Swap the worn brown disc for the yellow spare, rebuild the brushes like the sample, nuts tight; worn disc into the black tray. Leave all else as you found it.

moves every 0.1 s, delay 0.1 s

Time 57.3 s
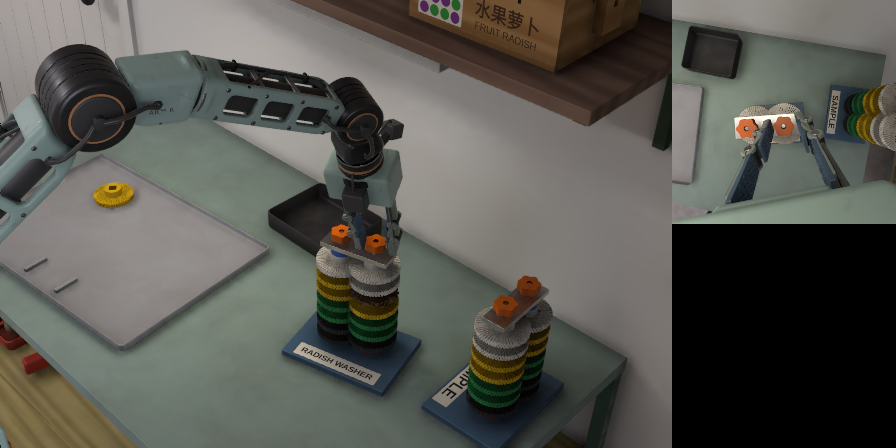C536 R513714539515595527594495467042e430621480

hold
R500500499
hold
hold
hold
R500500500500508501500
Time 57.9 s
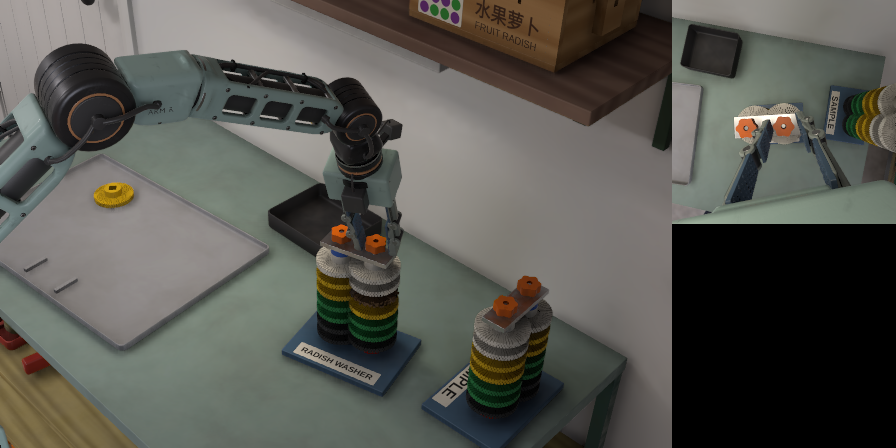C536 R513714539515595527594494467042e430621480

R500500500500518501500
R499500501500527501500
R499499501500532502500
R499499501501535502500
R500499501501537502500
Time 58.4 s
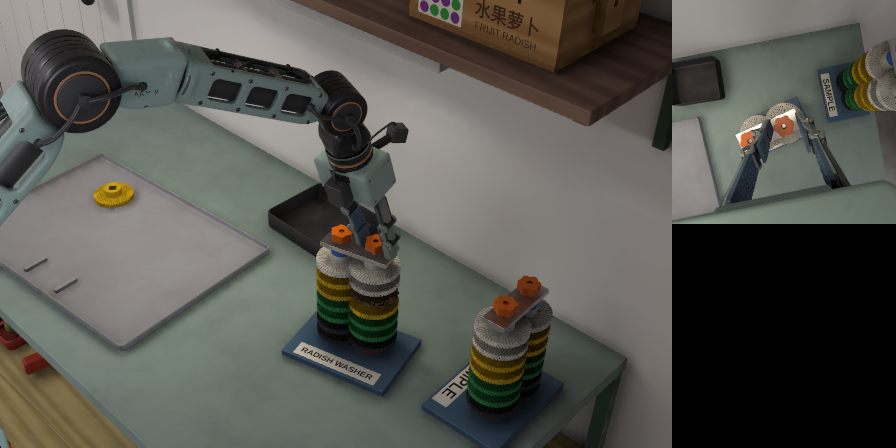C536 R513714539522596519572497431042e425619485

R500498501501537502500
R500498501501535502500
R500499501501530501500
R500499501500522500460
R500500500500512500460
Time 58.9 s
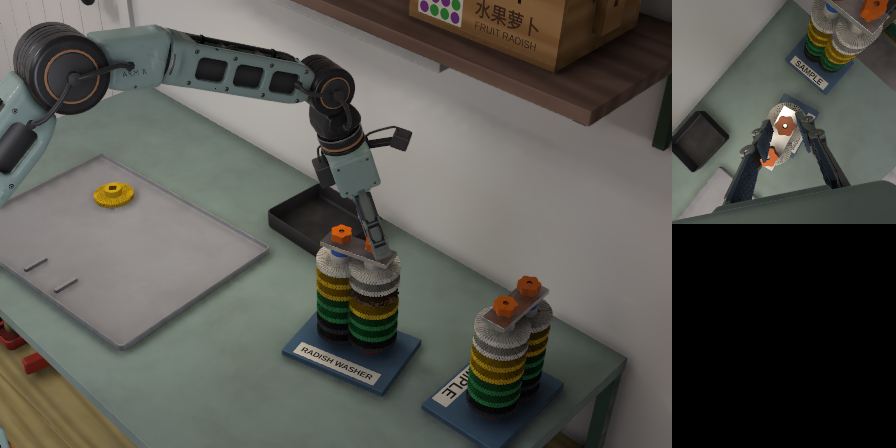C536 R513714540528596505518500402042e420621497

R500501500500504500460
R500500501
hold
hold
hold
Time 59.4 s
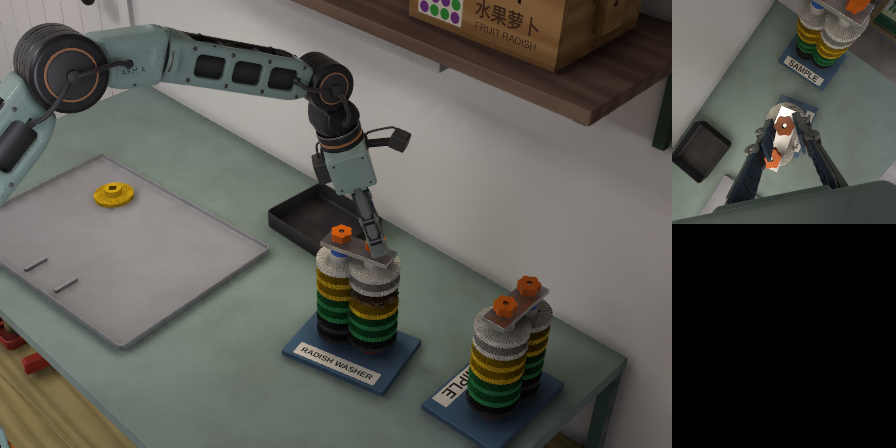C536 R513714539528596503511499401032e419622499

hold
R500498500
R500496500
R500496501
hold
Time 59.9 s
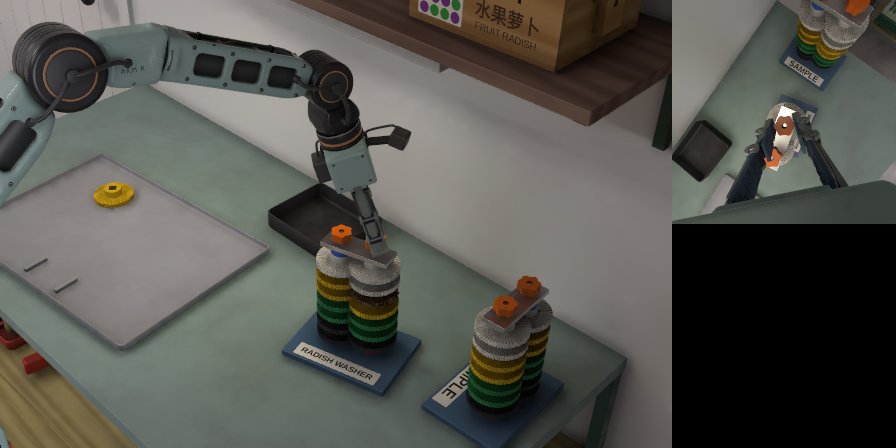C536 R513712539528596503512500401032e419621499

hold
R500492500
R498485499500498500500
R491479495500493500500
R482480488500487500500
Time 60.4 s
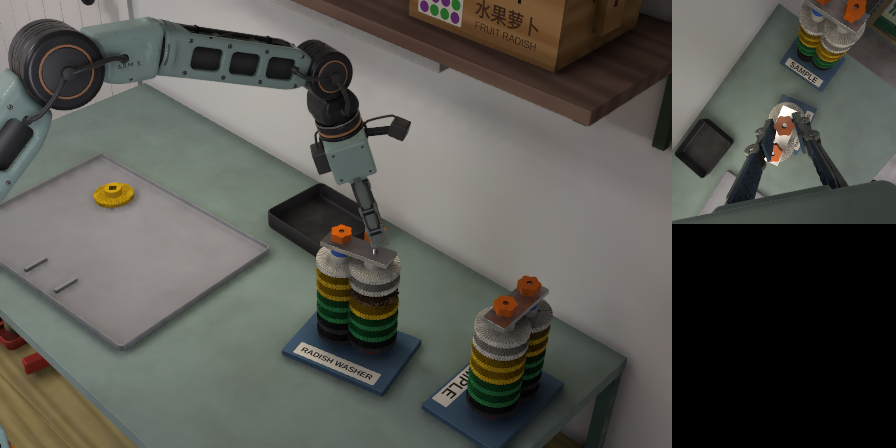C536 R512708539528596503514499401032e418620498

R472485481500483501500
R465495477500482501500
R464500475500482501500
R462500475500481501500
R462499475499481501500
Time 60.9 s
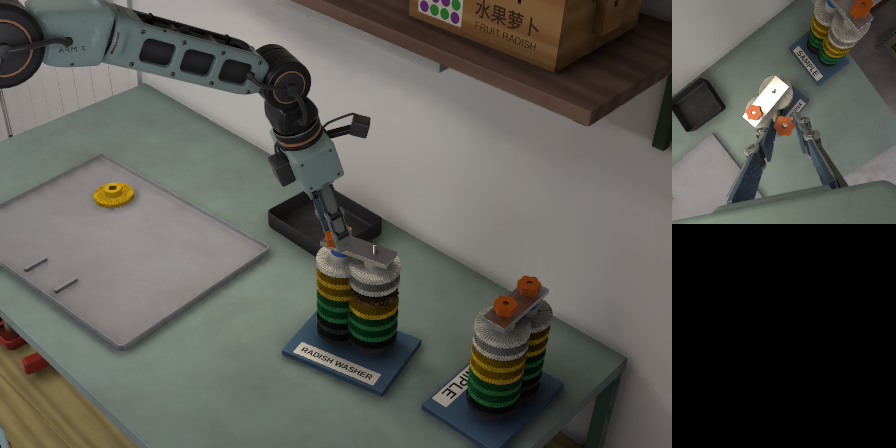C536 R495703529525596513545500411032e407605484

R463500476499482501500
R463502477500482501500
R463504476500481501500
R464508476499481501500
R466515478499482501500
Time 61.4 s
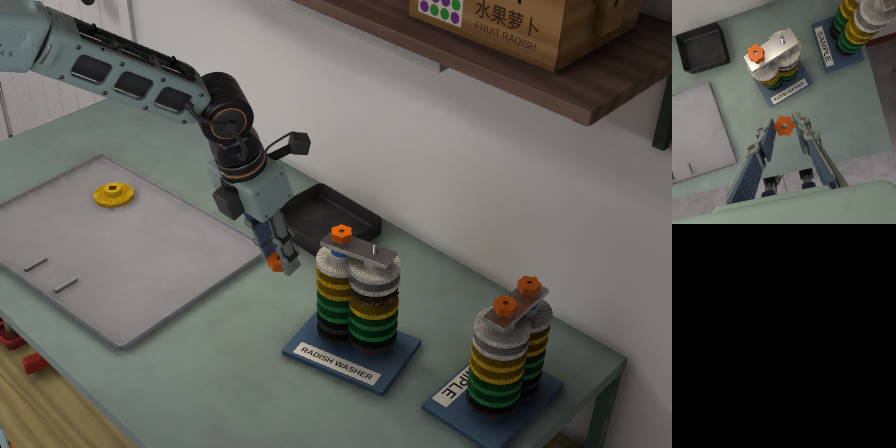C536 R475705516519596521573500432032e394595469

R470523481499482501500
R474530483500481500500
R480536487500481500500
R487540490499482500500
R493544494499481500500
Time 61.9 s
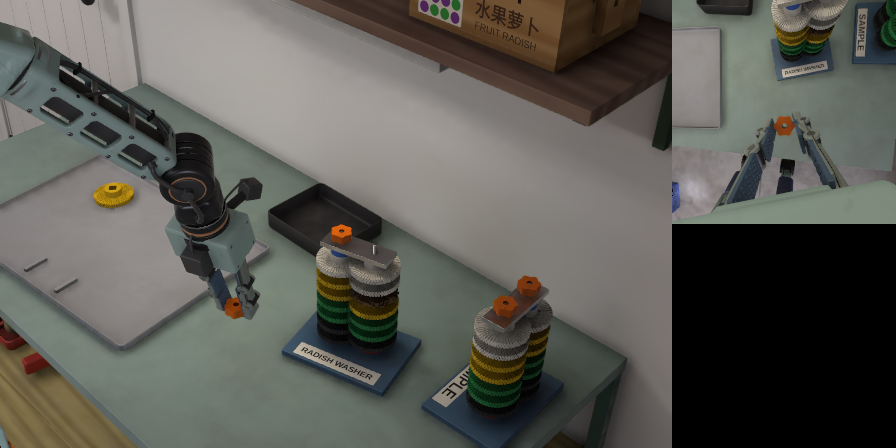C536 R461720507511596526592500461032e392594463

R497544497500481500500
R499545499500482500500
R499545499499482500500
R499544500499481500500e541524502
R499544500500481499500e540527500
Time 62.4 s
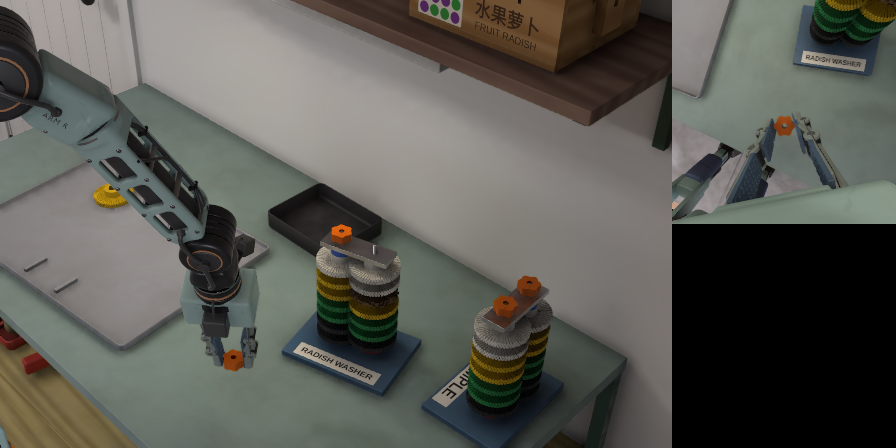C536 R459744506501596527600500495032e413603464

R500543499500482499500
R500541499500484500500
R500534499500489500500
R500525500
R499515500500499499500
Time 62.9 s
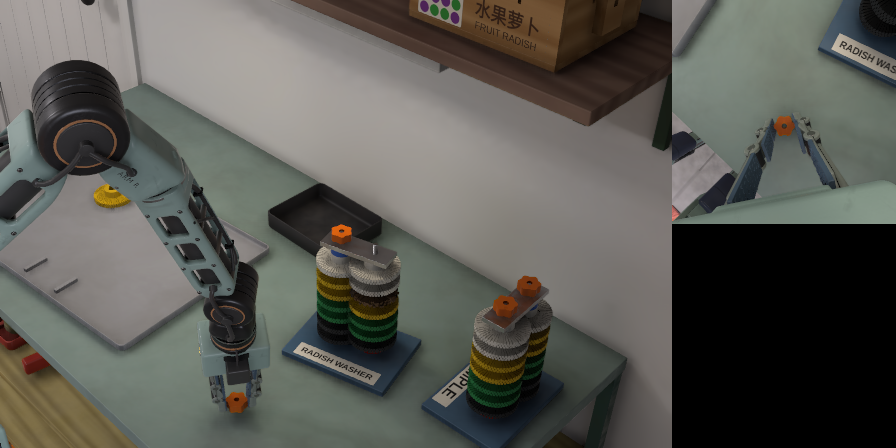C536 R459765505494596527598500522032e432618464

R499509500
R500507499
hold
hold
R500504499
R500501499
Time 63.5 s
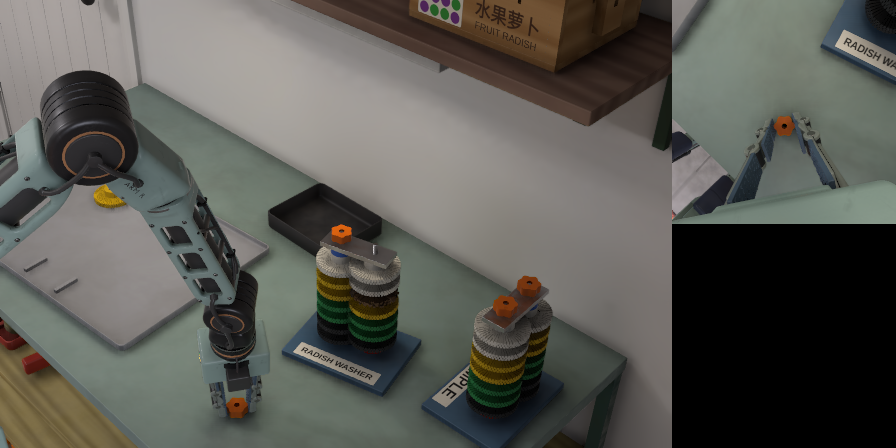C536 R459767506494596527597500522032e435621463

R500500499
hold
R499500500
hold
hold
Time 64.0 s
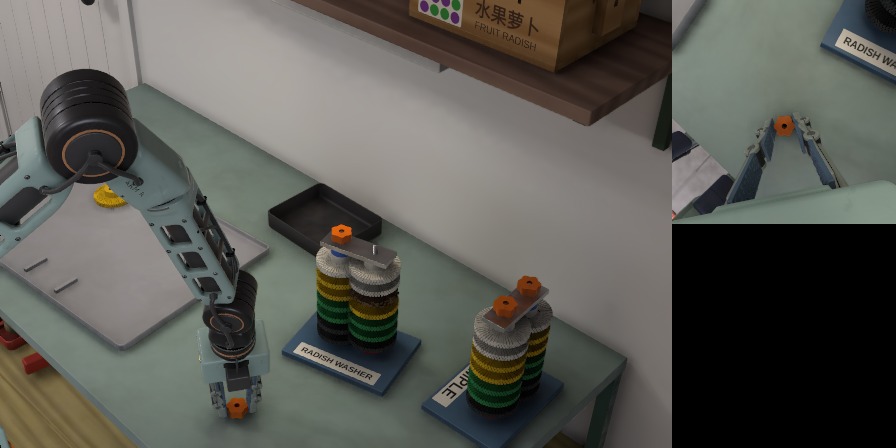C536 R459767505494596527597500522032e434620464

hold
R500500500500500500513
hold
hold
hold
hold
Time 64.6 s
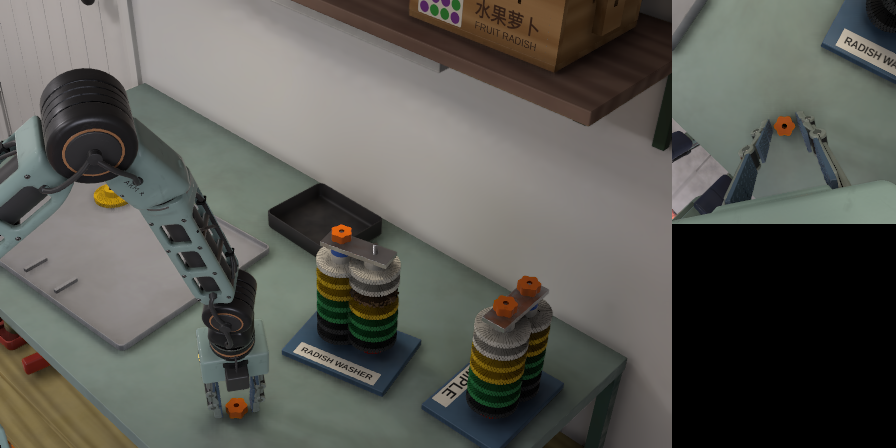C536 R459767505494596527597500522045e434620464

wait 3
R500491500500501500500
R501480500500503500500
R501466501500508500500
R500456501500514500500
R500450501500517500500
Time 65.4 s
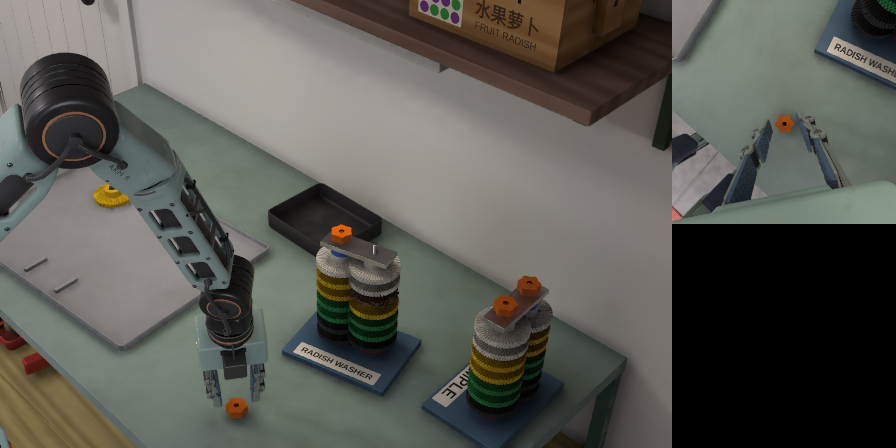C536 R460759506496596527599499516045e428614464

R500448501501518501500
R501447501501519501500
R501447500500519500500
R502448503500518500500
R505448506500518501500
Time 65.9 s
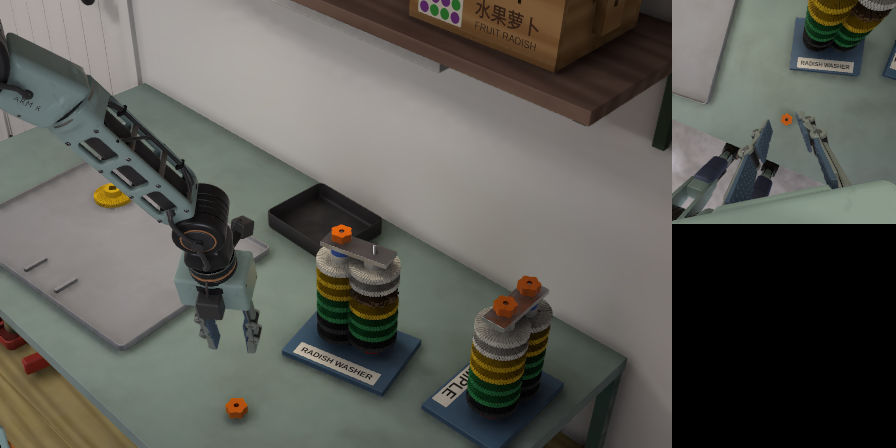C536 R459731506506596527598499482045e403598464

R511452511500518501500
R518457518500519501500
R525466526500519501500
R531474532500518500500
R534485535500518500500
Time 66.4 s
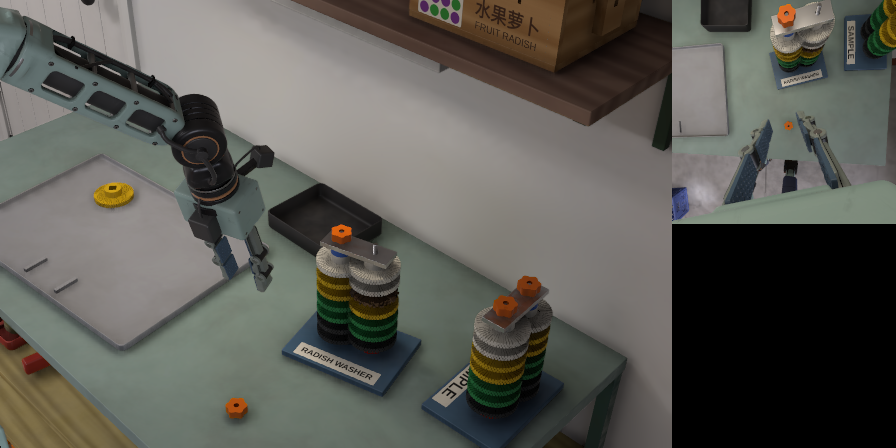C536 R467706513514596523586500449045e390593465

R536492537501519500500
R536498537501519500500
R537500538500519499500
R536501538500518499500
R535502537501517499500
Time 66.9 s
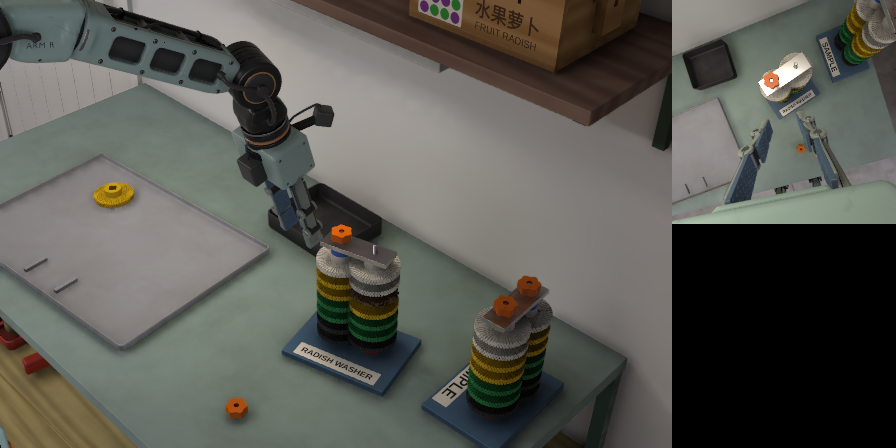C536 R486701532521596517563500423045e403601479

R529506530501514499500
R521509521501509499500
R511509512
R505507504
R501504501
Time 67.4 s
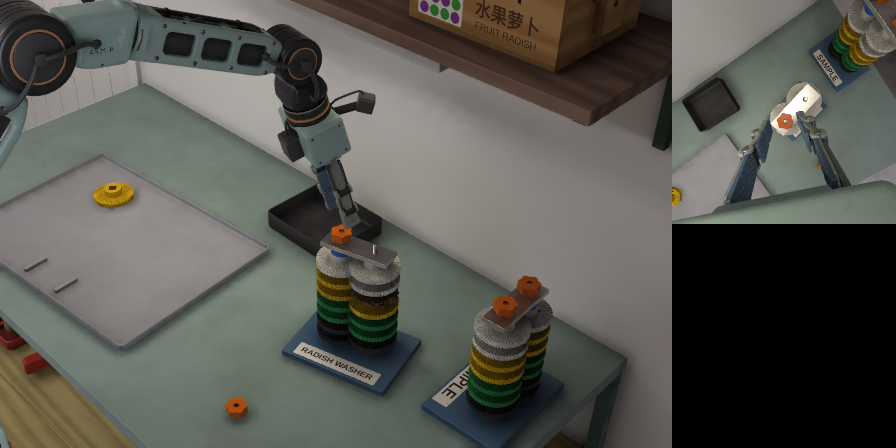C536 R500705547524596512546500411045e412612492

R500502500
hold
hold
hold
hold
R500507500
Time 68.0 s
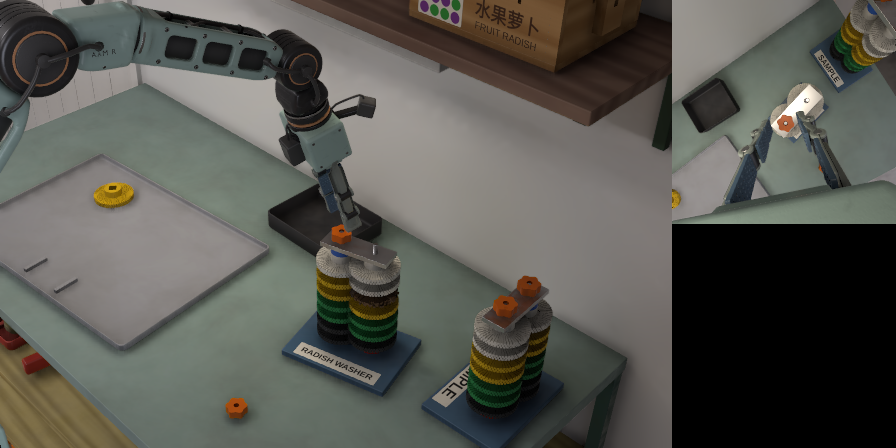C536 R500706547525596513546500411045e413612493

R501513500
R501517500
R501517500
R500513499
R500508500
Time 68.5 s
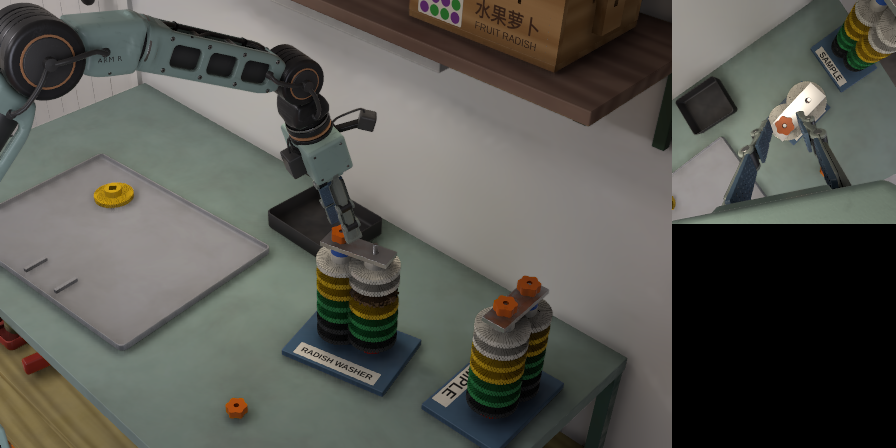C536 R500712547524596513546500411045e414614494

R500505500
hold
R500501500
R500500500499500500460
R500500500499500500460
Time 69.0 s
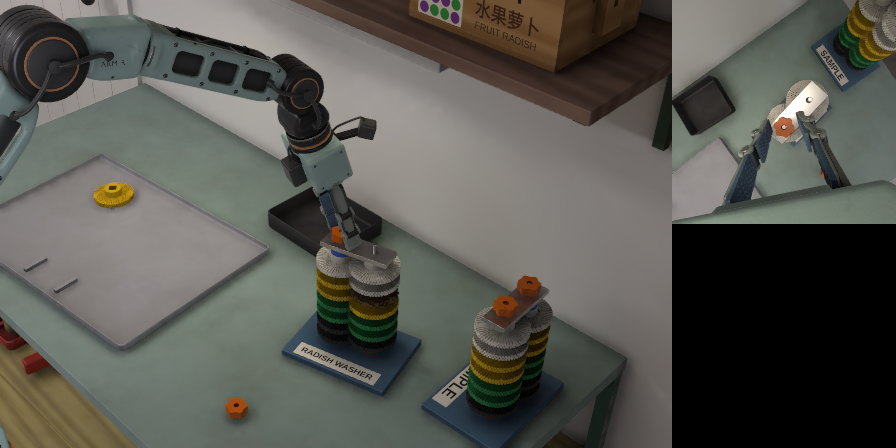C536 R500715547525596513546500411045e415615494

R500500500500500500460
R500500500500500500461
R500500499
hold
hold
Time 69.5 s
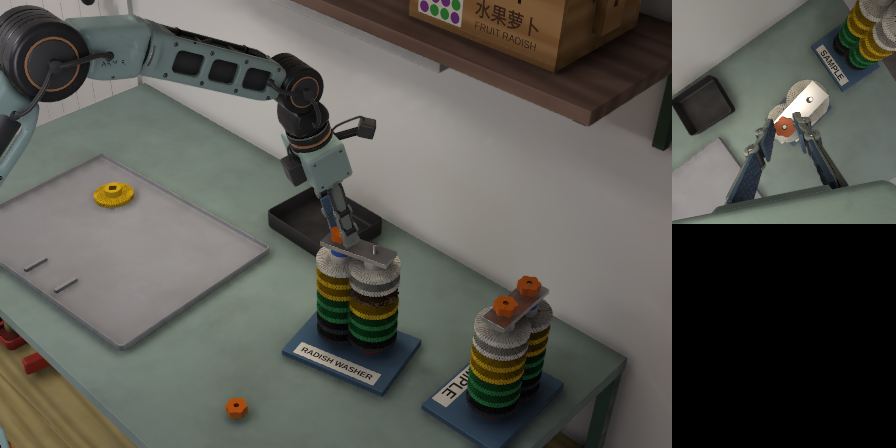C536 R500715547525596512546500411033e415615495

hold
hold
hold
R500502499500497500500
R500503499500493500500
R500504499500488500500
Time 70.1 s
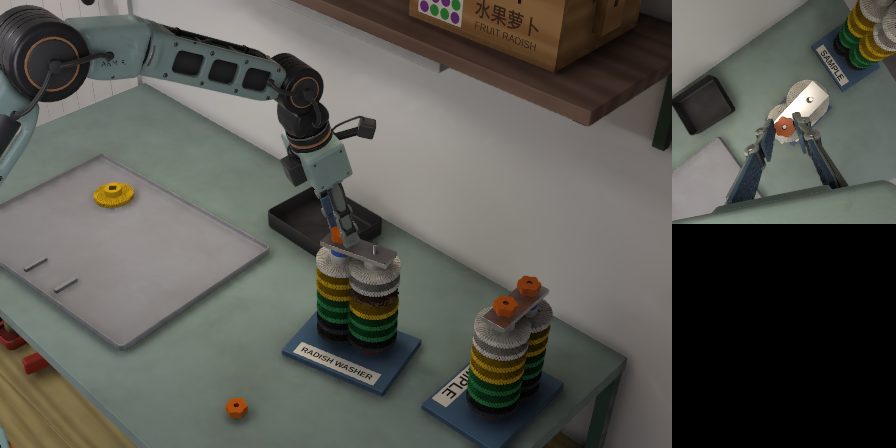C536 R500715547524596513547500412032e415615494

R500504499500485500500
R500504498500487500500
R500504498500490500500
R500504498500494500500
R500504498500497500500
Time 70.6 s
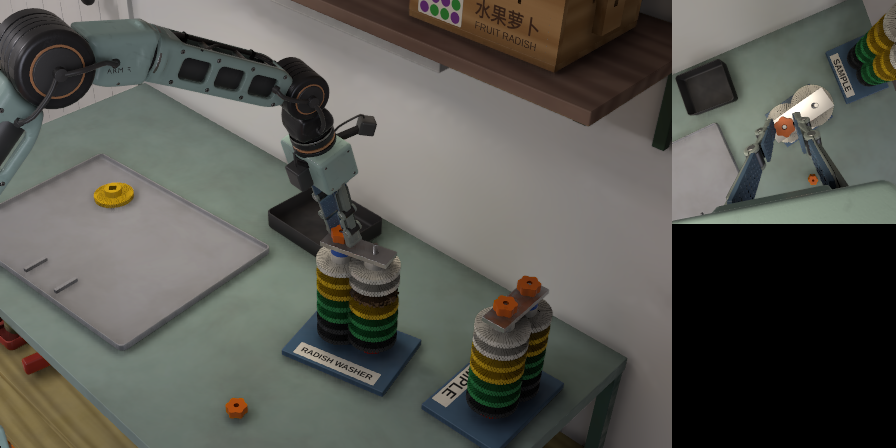C536 R500715547521596518565500424032e418615490

hold
hold
R500504499499496500500
R500504499499491500500
R501504499499487500500
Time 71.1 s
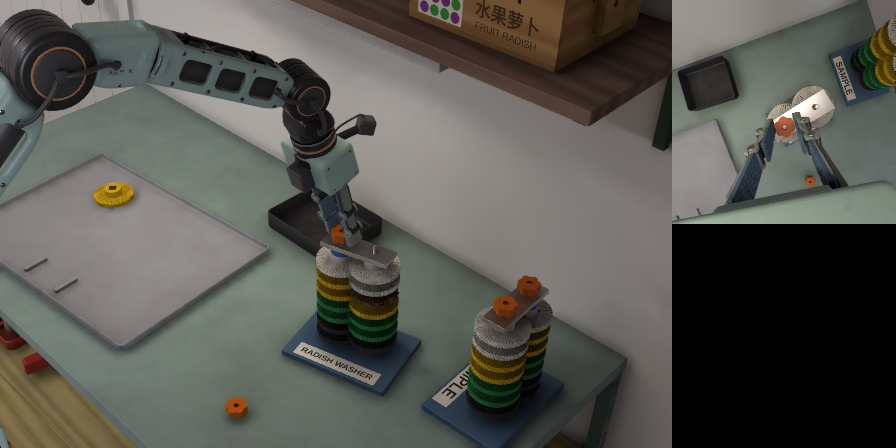C536 R500715547521596519568500427032e418615489

R501504498499484500500
R501504498499483500500
R501504498499483500500
R501504498499483500500
R501504498499483500500
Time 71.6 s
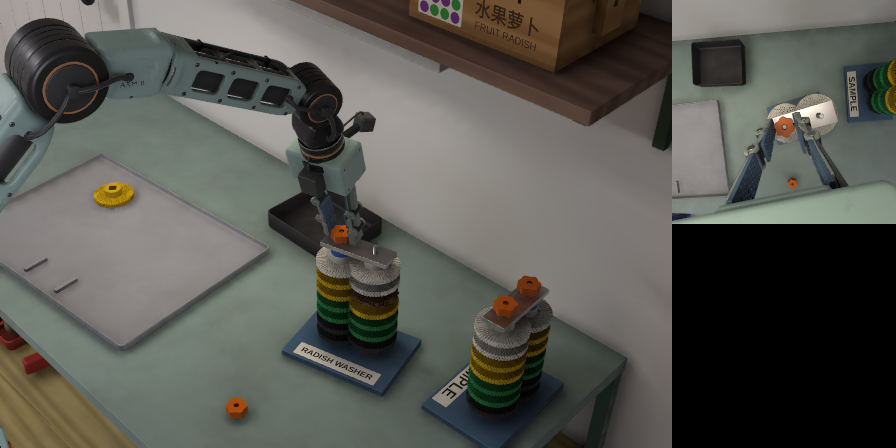C536 R500715547514596524586500449032e423616485

R501504498499483500500
R501504498499483500500
R502504498499483500500
R502505498499483500500
R502505498499486500500
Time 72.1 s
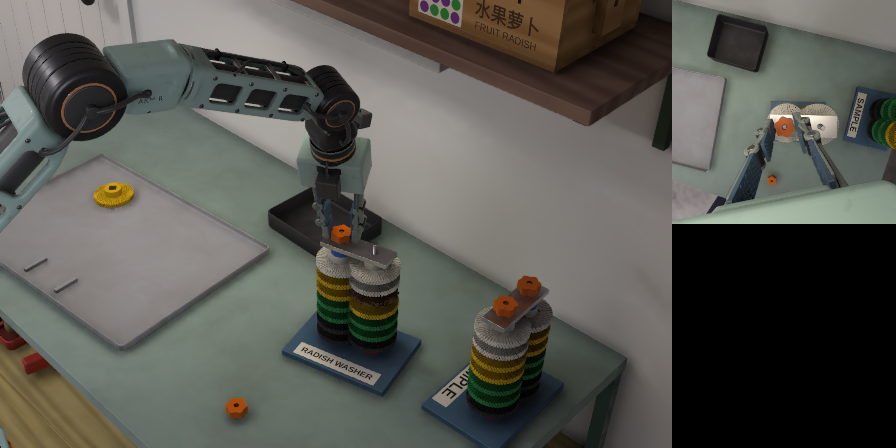C536 R500715547506596528598500478032e428619481

R502505498499489500500
R502505498499494500500
R502505498499497500500
hold
hold
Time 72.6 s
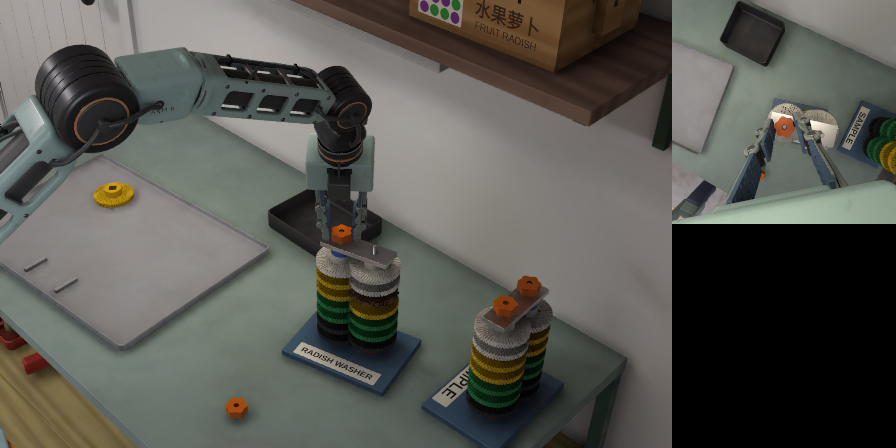C536 R500714547501596528600500495032e431622480

R502505498499500500510
R502505498499500500508
hold
hold
R499501501500502500500
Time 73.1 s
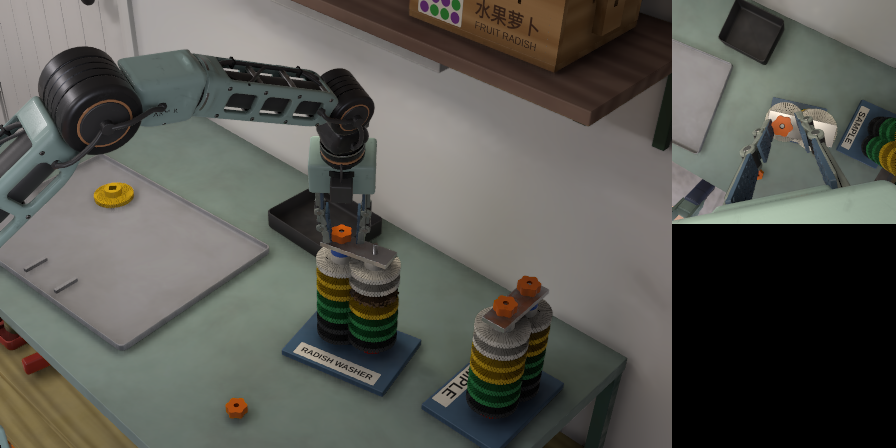C536 R501715547501596528600500495040e431622480

R500499501500510500500
R500497501500519501500
R499497501501530502500
R500498500501538503500
R500499500501541503500
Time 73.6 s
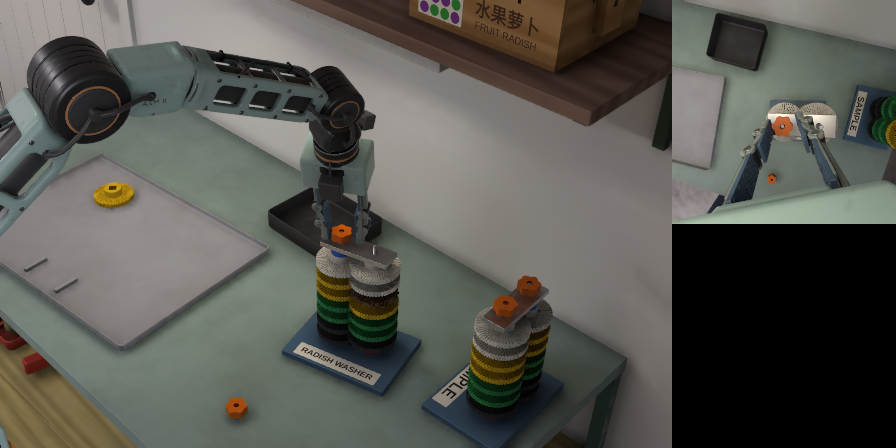C536 R501715547507596527595502468041e427619482

R500499500502542503500
R499500500502542503500
R499499500502542503500
R500500501503543503500
R499500501503542502500
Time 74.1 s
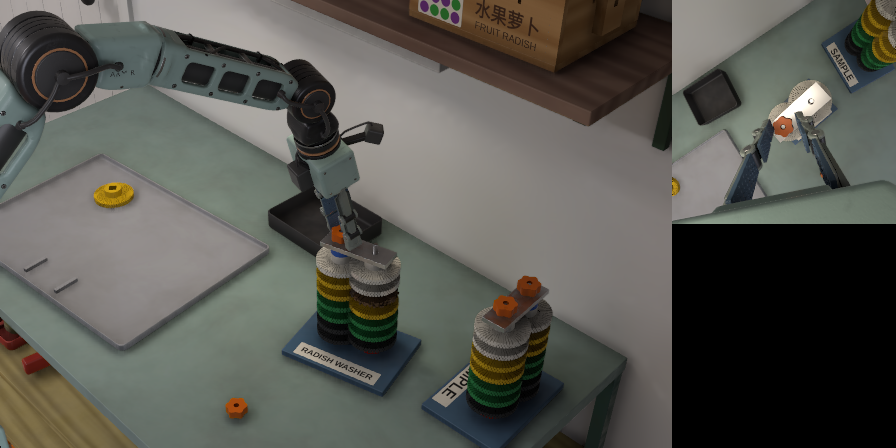C536 R500714547520596519545508411040e418615490

R499500500503542502500
R499500500503542501500
R499500500503541501500
R499500501504542500500
R499501501504543500500
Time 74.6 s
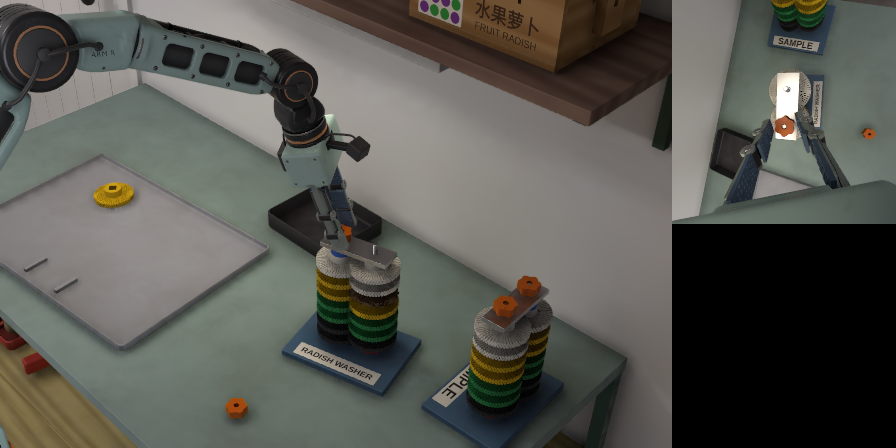C536 R500714547527596506469514406040e410617502

R499500501503541500500e491517525
R499500501503533500500
R499500501502525499488
R500500500501514499500
hold
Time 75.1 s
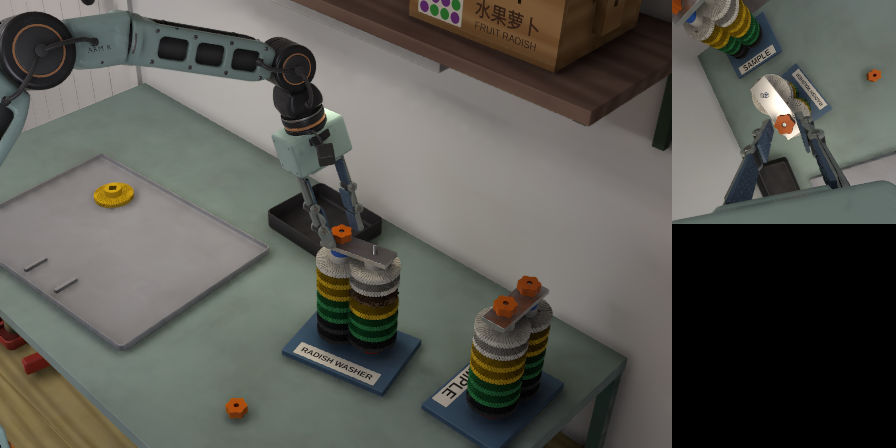C536 R499715547527596493418519446040e406624513

hold
hold
hold
R501500501500498500500
R502500501500491500500
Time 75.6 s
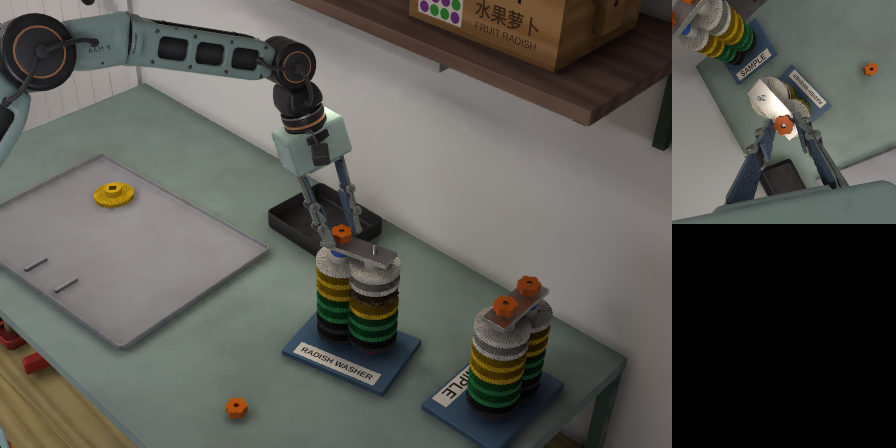C536 R499715547526596491415519450034e406625513

R502500501498482500500
R502500501497472501500
R502500501496465501500
R503500501495462500500
R503500501495460500500
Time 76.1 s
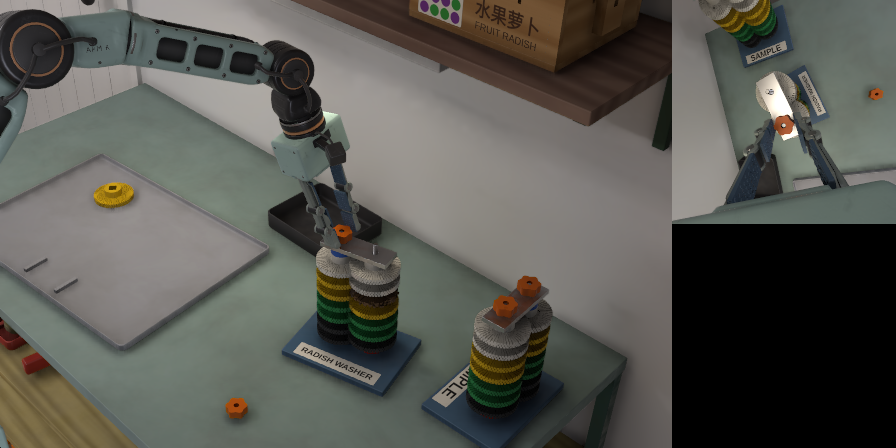C536 R499715547528596498439516423034e407620509

R503500501495460500500
R503500501495461499500
R503500501495461498500
R503500501496461497500
R503499501496462497500
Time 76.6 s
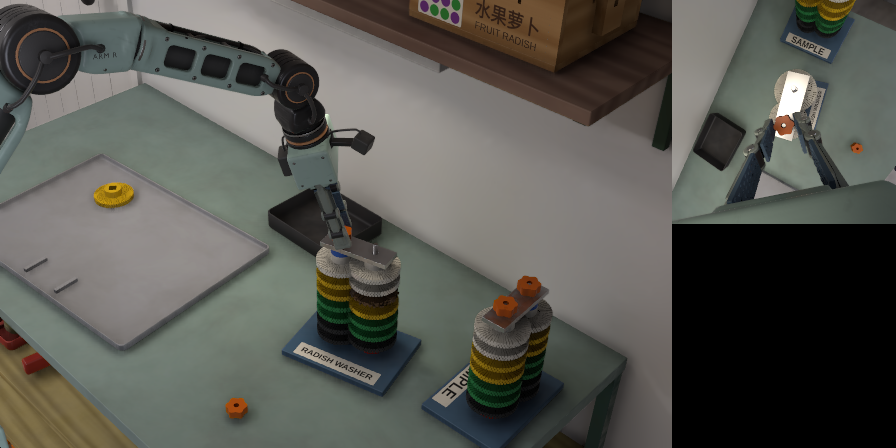C536 R500715547525596509505508400033e412616499

R502499501496461497500
R502500501496461496500
R502500501496461496500
R502500501496461496500
R502500500497461495500
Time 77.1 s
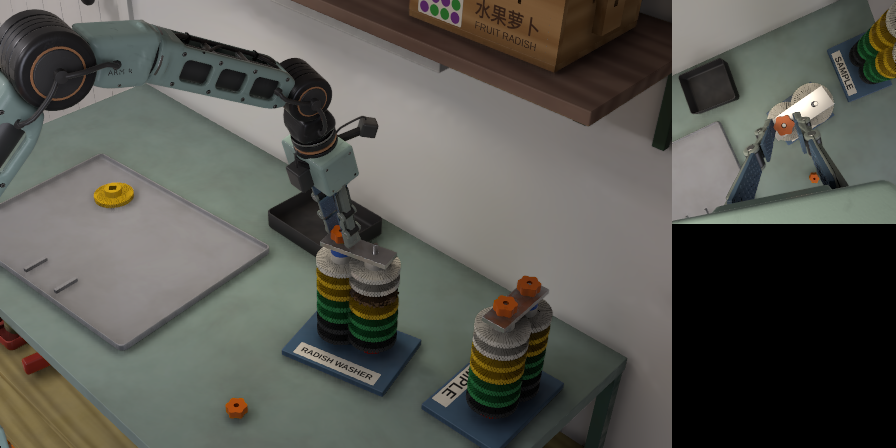C536 R500715547519596520569502427033e419615489

R502500500498461494500
R502500500497461494500
R501501500497462494500
R501501500498462493500
R501501500499461493500
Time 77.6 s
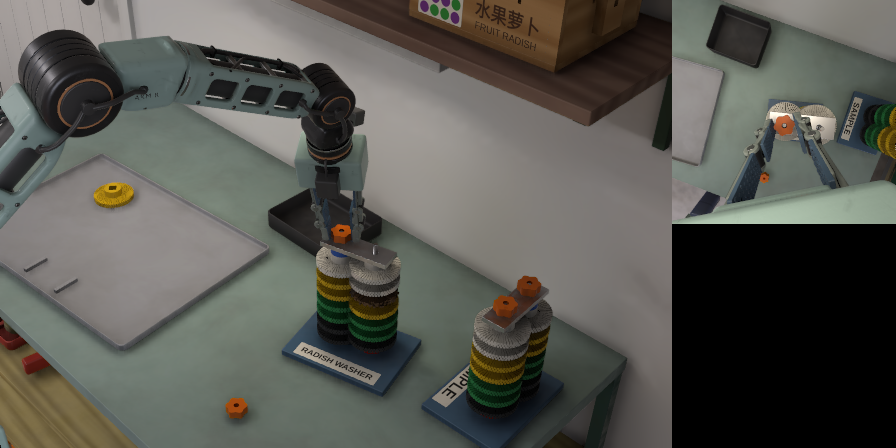C536 R500714547508596526599495489033e427618481

R501501500499461493500
R501501500500462493500
R501501500501462493500
R501500500502461493500
R501500500502462494500
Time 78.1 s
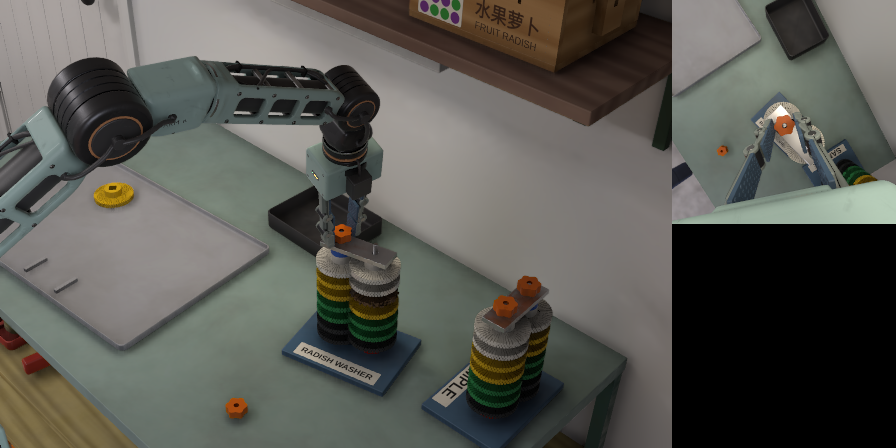C536 R500715546496596527582488556033e435625477

R501500500502469494500
R500500500502477495510
R500500500502487497507
R500500500502495498500
hold
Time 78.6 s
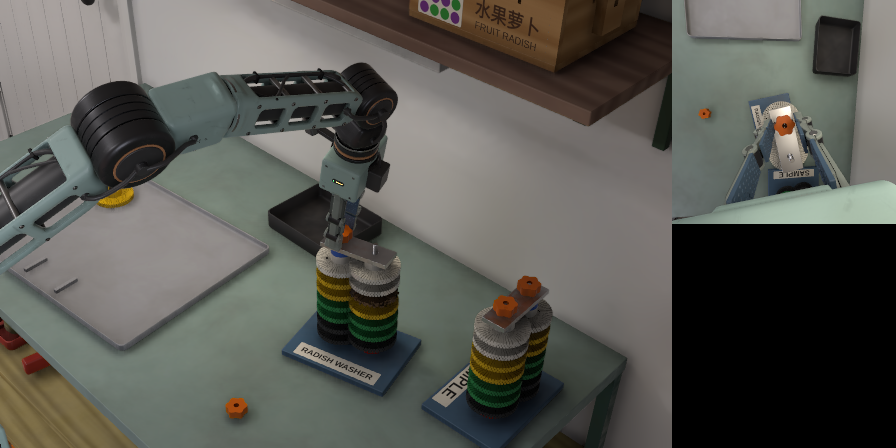C536 R500714546489596524545483588040e439631477

hold
hold
R501501500500510501500
R500501500500522503500
R499500501499533504500
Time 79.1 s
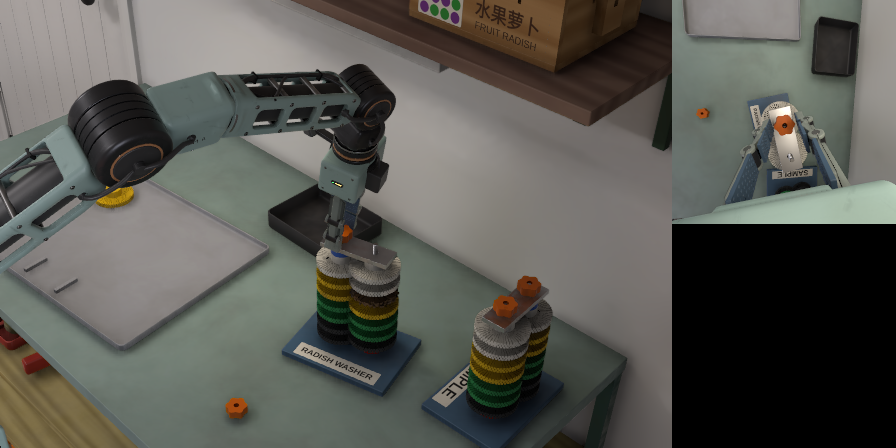C536 R500714546491596526549482585041e439630476

R499500501499540504500
R500499501500544505500
R500499501501544505500
R501499501501545505500
R500499501501544505500
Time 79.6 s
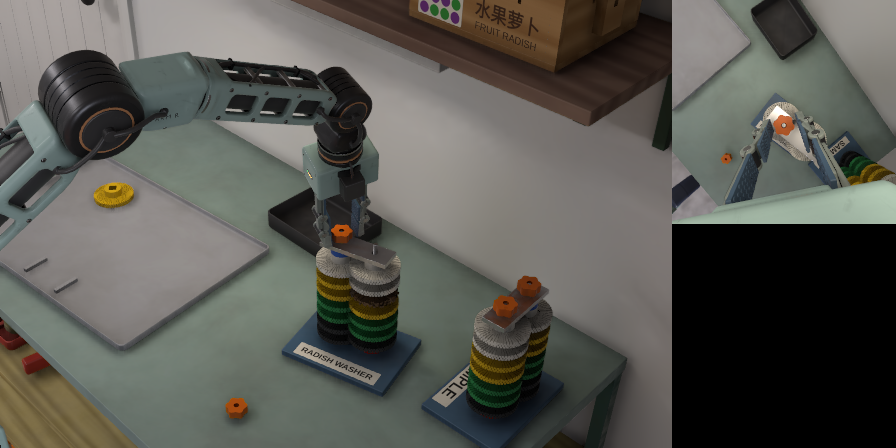C536 R500715547503596528594488531041e431621478

R500499500501544505500
R500500500502545505500
R500500501503544504500
R500500501503544504500
R500499500503545504500
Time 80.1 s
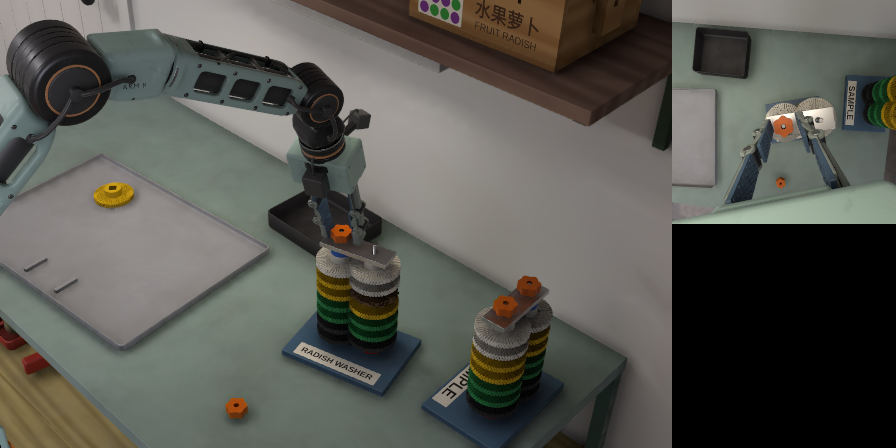C536 R500715547516596523587497451041e422615485

R500500500504544504500
R500500500504544503500
R500500500504545503500
R499500501505545502500
R500500500505544501500
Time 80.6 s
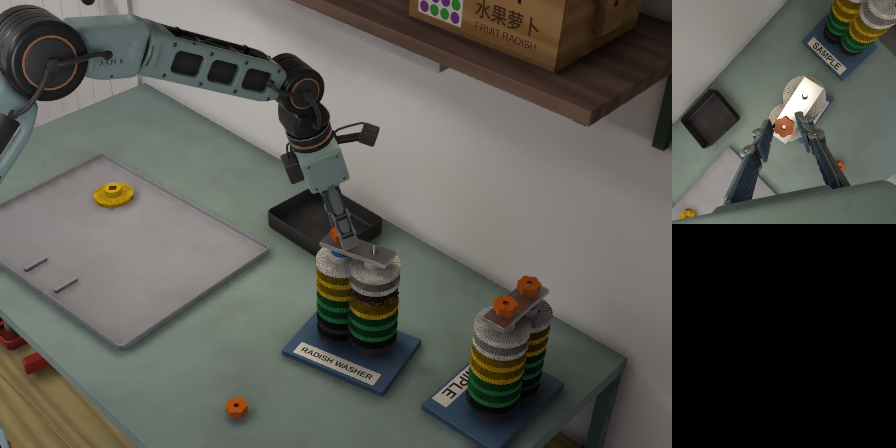C536 R500714547525596512522507403041e414615496

R500499500505544501500
R499500501505545501500
R499501501505545500500
R499500501505543499500
R499500500505536499500
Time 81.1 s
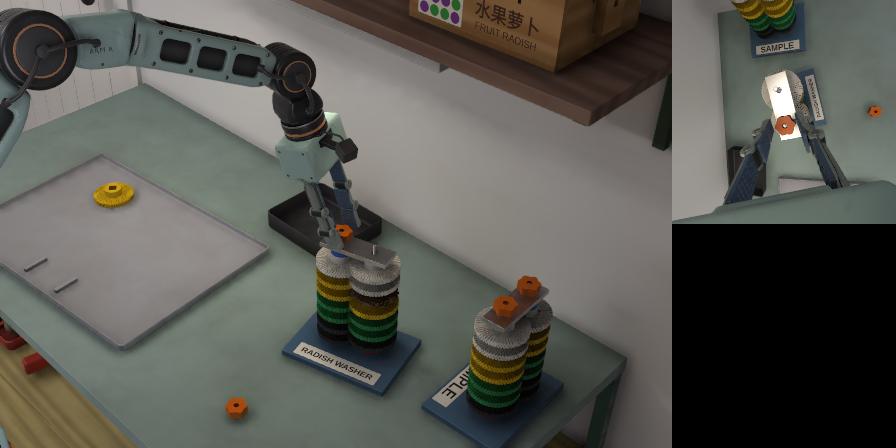C536 R500715547528596498443515419041e408620508

R499500500503527500490
R500501500502515500500
hold
R501500501
R501500501500498499500
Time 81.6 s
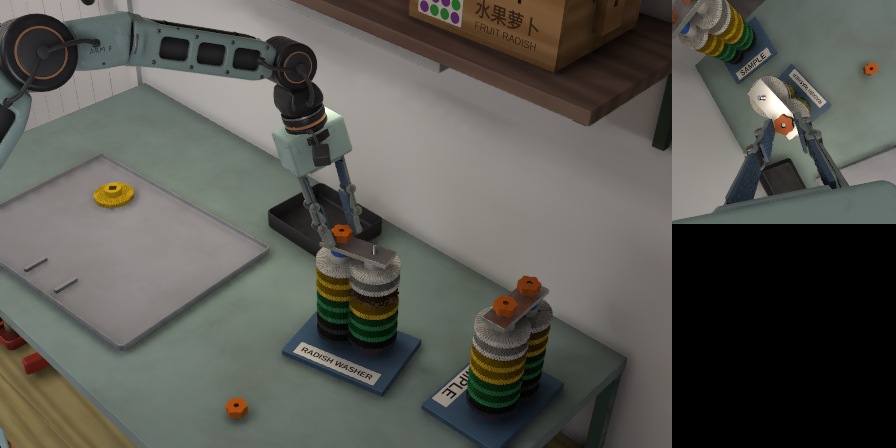C536 R499715547526596492415519450034e407624513

R501500501499491500500
R502500500498482500500
R502500500497472500500
R502500500496465500500
R503500500495462500500
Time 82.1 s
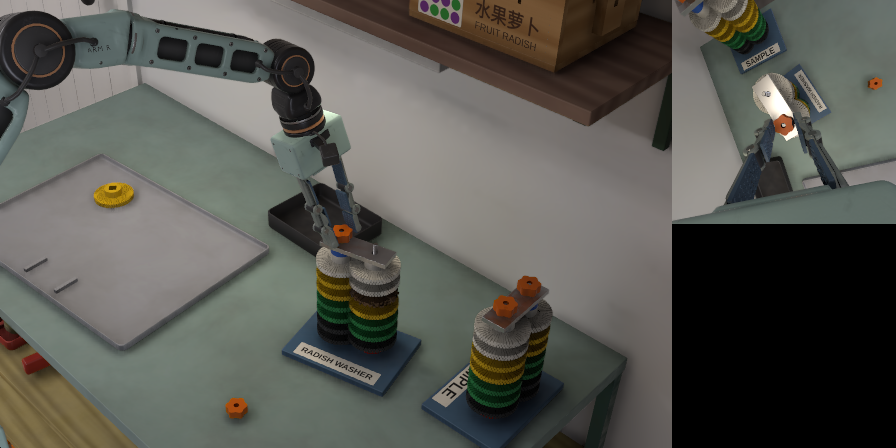C536 R499715547528596496429517431034e407621510

R503500500495462500500
R503500500495461500500
R503500500495460499500
R503500500495461498500
R503499500495461497500
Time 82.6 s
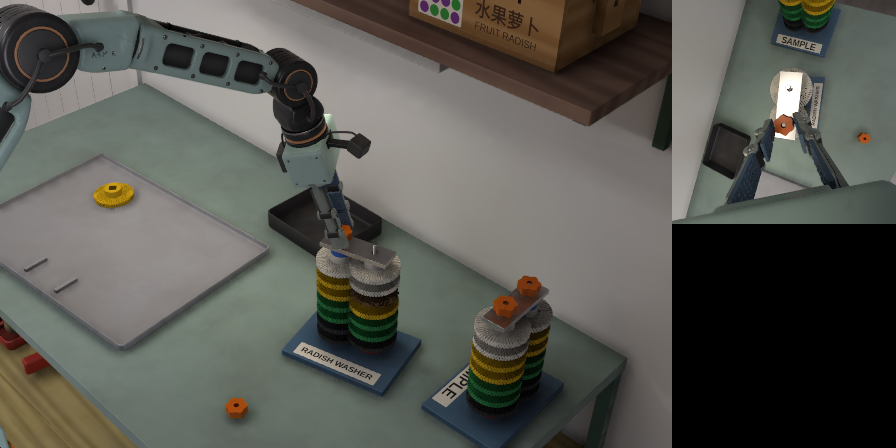C536 R499715547526596508490510401034e411616500

R503499500496461497500
R503499501496461497500
R503499501496461496500
R503499501496461496500
R502500501497462496500
